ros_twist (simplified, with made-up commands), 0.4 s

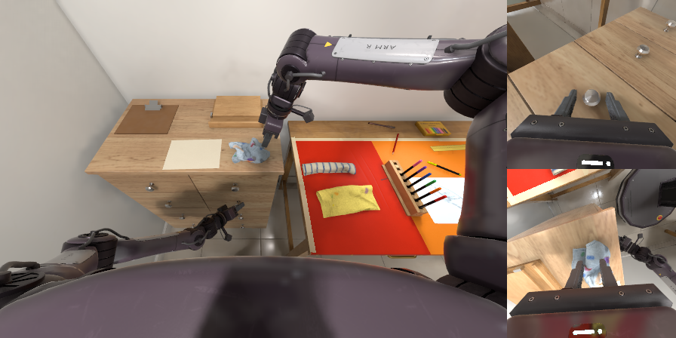R 538 -43 992, 4 20 -98, -98 20 0, 30. L 446 81 604, 66 -50 -56, -1 74 -67, 55. Base. Head 0 56. Camera 127 1 1423, 56 0 -83, 0 -100 0

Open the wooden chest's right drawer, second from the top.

right_twist: {linear: {x: 0.000, y: 0.000, z: 0.000}, angular: {x: 0.00, y: 0.00, z: 0.00}}
right_gripper: {position: 0.030}
left_twist: {linear: {x: 0.014, y: -0.010, z: -0.013}, angular: {x: 0.00, y: 0.00, z: 0.00}}
left_gripper: {position: 0.015}
cmd_vel: {linear: {x: 0.000, y: 0.000}, angular: {z: 0.000}}
head: {pan: 0.00, tilt: 0.00}
